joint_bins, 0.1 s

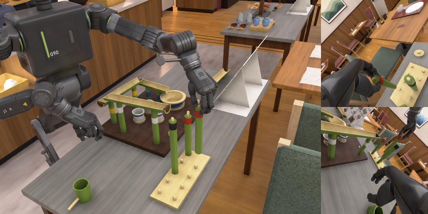R joints 49 50 -57 119 60 -64 10, 419 -128 180, 0 0 -100, 65 76 0, 37, tips 15 21 125, 24 72 126, 6 73 125, -10 41 66, -22 39 59. L joints 77 15 -50 52 45 -72 17, 700 146 284, 0 0 -100, -99 17 0, 18, tips 16 -29 124, 24 -64 125, 6 -61 125, -10 -42 56, -22 -42 51. Torso joints 327. Base. Camera 1198 -459 801, -63 55 -54, 69 72 -6

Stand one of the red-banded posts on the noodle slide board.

128 128 128 128 128 128 128 97 128 128 128 128 128 128 128 128 128 128 128 128 128 128 128 121 142 130 149 125 121 142 9 128 128 128 128 128 128 128 128 128 128 128 128 128 128 128 128 128 128 128
